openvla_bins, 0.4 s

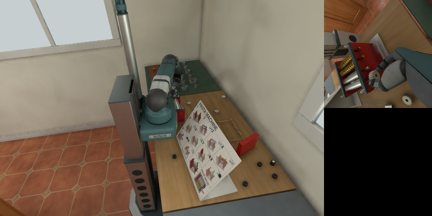R 99 -88 1343, 16 65 -75, -46 72 52, 11, tips 14 28 124, 15 64 125, 7 45 63. Base. Camera 865, -8 -78 -62

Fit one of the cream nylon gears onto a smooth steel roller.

130 127 127 128 129 129 0 128 128 128 128 128 128 128 128 128 128 128 128
